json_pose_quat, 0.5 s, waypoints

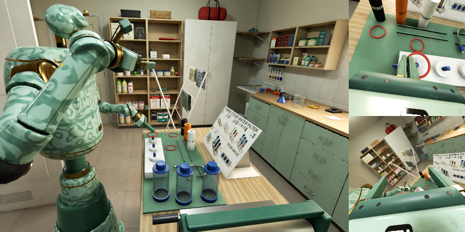R 358 -246 588, 45 89 -7, 82 -44 -36, 110. L 410 231 116, 73 -3 -69, -6 -100 -2, 4. Base. Camera 397 -894 608, 13 94 -33, 99 -13 2
{"right": {"position": [0.358, -0.246, 0.588], "rotation": [0.458, -0.684, -0.261, -0.504], "gripper": 0.110}, "left": {"position": [0.410, 0.231, 0.116], "rotation": [0.004, 0.918, -0.033, 0.396], "gripper": 0.004}, "base": [0.000, 0.000, 0.000]}

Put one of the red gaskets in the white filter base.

{"left": {"position": [0.410, 0.231, 0.109], "rotation": [0.006, 0.918, -0.037, 0.394], "gripper": 0.006}}
